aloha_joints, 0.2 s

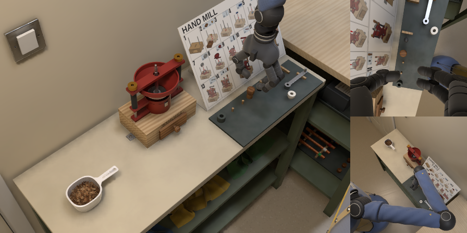R joints 116 65 -132 130 -69 -4 -22, 538 -399 132, 0 0 -100, -99 13 0, 36, tips 0 -30 159, 15 28 160, -15 29 160. Torso joints 710. Base. Camera 243 515 1095, 34 -53 -78, -84 -55 0
[2.019, 1.127, -2.302, 2.272, -1.205, -0.067, -0.377, 0.24, 0.000, -0.030, 0.159, 0.015, 0.028, 0.160, -0.015, 0.029, 0.160, 0.710, 0.000, 0.000, 0.000]

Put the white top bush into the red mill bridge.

[2.003, 1.226, -2.347, 2.289, -1.209, -0.138, -0.527, 0.24, 0.000, -0.030, 0.159, 0.015, 0.028, 0.160, -0.015, 0.029, 0.160, 0.710, 0.000, 0.000, 0.000]
